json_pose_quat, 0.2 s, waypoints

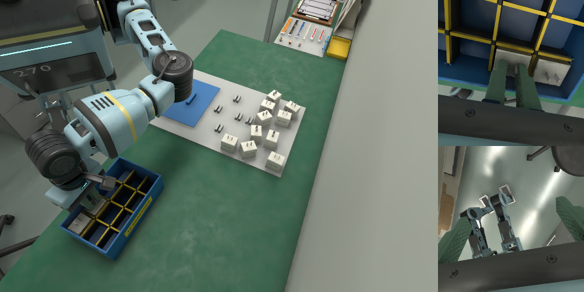R 280 -299 258, 0 0 -100, -26 -97 0, 110. L 548 10 67, 1 0 -100, 63 -77 1, 13. Base. Camera 908 152 682, -51 29 -81, 43 90 5
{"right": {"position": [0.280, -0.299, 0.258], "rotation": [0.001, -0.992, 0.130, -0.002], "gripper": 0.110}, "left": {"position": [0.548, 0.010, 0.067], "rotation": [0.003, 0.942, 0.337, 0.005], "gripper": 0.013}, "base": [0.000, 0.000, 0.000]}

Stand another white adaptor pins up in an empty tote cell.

{"left": {"position": [0.548, 0.010, 0.066], "gripper": 0.000}}
